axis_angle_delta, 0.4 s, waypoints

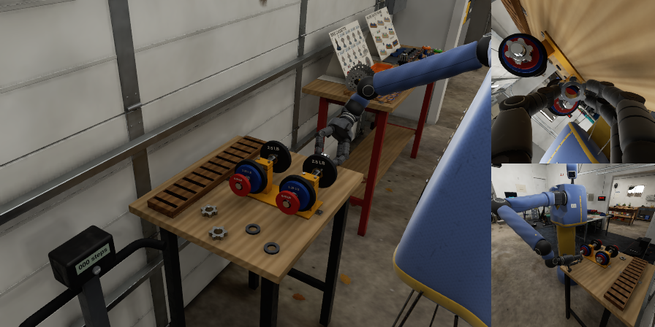R 656 -348 86, -17 90 -40, -60 -41 -69, 41, tips 0 -32 176, 15 32 178, -15 32 178. Base. Camera -73 807 831, 61 -62 -50, -71 -70 1

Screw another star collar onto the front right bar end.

position: -3.8 1.2 1.4; rotation: 0.91 -0.40 0.12 24.7; gripper: 2.6; thumb: 0.0 2.0 -0.7; index: 0.0 -1.8 -0.5; middle: 0.0 -1.6 -0.4
base: 0.0 0.0 0.0
